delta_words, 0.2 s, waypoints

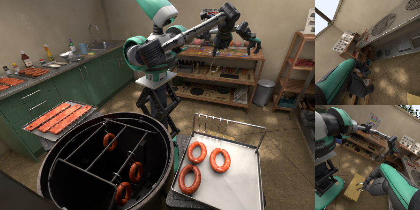R 275 252 814, -17 98 10, 47 -1 88, 0, tips 14 41 124, 19 49 125, 6 45 63, -10 43 56, -22 42 51. L 672 373 1166, 13 98 14, -98 15 -16, 31, tips 15 -24 125, 24 -70 125, 7 -70 126, -10 -40 66, -22 -39 60. Base. Camera 1566, -3 56 83, 100 6 0

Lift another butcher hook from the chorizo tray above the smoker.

R right 13 down 3 away 8 tipaway 0t502510496i500489495m500500500r500500500l501500502 L left 1 close 1t500500500m500499500r500499499l500500500 B500500500
